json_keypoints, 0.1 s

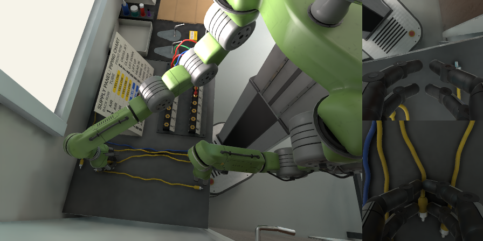R 608 -120 819, -14 6 -99, 43 91 0, 0, tips 18 -6 146, 18 7 146, -18 13 147, -18 -12 147. L 268 108 846, -11 12 -99, 72 69 0, 8, tips 18 16 144, 18 -8 143, -18 -12 143, -18 12 143. Base. Camera 449 188 1776, -20 -33 -92, -89 45 3
{"right": {"points": [623.9, -127.4, 937.9, 603.3, -128.7, 819.3, 611.8, -110.6, 819.3], "thumb": [18.4, -6.0, 145.8], "index": [18.4, 7.0, 145.7], "middle": [-18.4, 12.5, 147.1], "ring": [-18.4, -12.4, 146.6]}, "left": {"points": [281.3, 93.5, 964.4, 278.4, 117.2, 846.0, 258.4, 98.1, 845.9], "thumb": [18.4, 15.8, 143.8], "index": [18.4, -7.8, 143.2], "middle": [-18.4, -11.5, 143.2], "ring": [-18.4, 11.5, 143.0]}, "base": [0.0, 0.0, 0.000]}

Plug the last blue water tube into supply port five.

{"right": {"points": [620.6, -125.9, 937.1, 599.9, -126.5, 818.5, 609.0, -108.7, 818.5], "thumb": [18.4, -3.5, 144.9], "index": [18.4, 3.7, 144.4], "middle": [-18.4, 6.3, 145.0], "ring": [-18.4, -6.6, 145.0]}, "left": {"points": [282.3, 84.7, 969.6, 286.1, 114.4, 850.6, 255.5, 74.3, 850.4], "thumb": [18.4, 22.8, 146.8], "index": [18.4, -23.2, 146.6], "middle": [-18.4, -24.5, 147.2], "ring": [-18.4, 24.5, 147.0]}, "base": [0.0, 0.1, 0.000]}
